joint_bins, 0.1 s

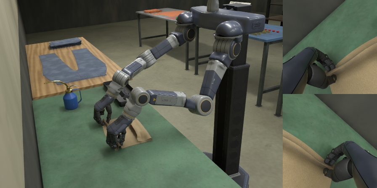R joints -13 70 -63 33 30 -59 47, 680 78 16, 1 0 -100, 100 7 1, 11, tips 15 33 125, 24 58 126, 6 60 126, -10 41 66, -21 39 59. L joints 23 46 -23 64 15 -69 3, 665 292 16, 1 0 -100, -100 -7 -1, 13, tips 15 -31 125, 24 -58 126, 7 -60 125, -10 -41 66, -21 -39 59. Torso joints 582. Base. Camera 832 1256 676, -26 -87 -41, -95 32 -6

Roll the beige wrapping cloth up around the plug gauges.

129 127 128 130 127 127 129 2 128 129 128 128 126 128 128 127 128 128 128 128 128 128 128 128 127 128 130 128 127 128 6 128 127 128 128 129 128 128 129 128 128 128 128 128 128 128 128 128 128 128
